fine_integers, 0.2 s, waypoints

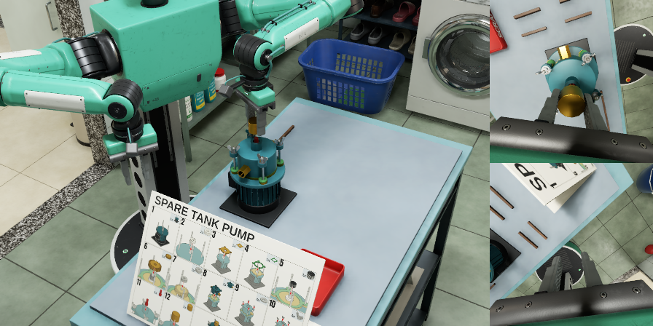R 517 -314 260, -1 -1 -100, -16 -99 1, 32. L 529 16 269, 0 0 -100, -100 4 0, 37. Base. Camera 1564 -676 1123, -67 42 -61, 56 83 -4
51745,-31384,25972,31230,-2518,-176,3157,52883,1635,26949,-21713,22697,44,3720,0,0,0

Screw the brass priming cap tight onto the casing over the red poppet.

51766,-31309,26034,31228,-2514,-167,3157,52912,1640,25959,-21850,22550,64,2733,2,-1,-2
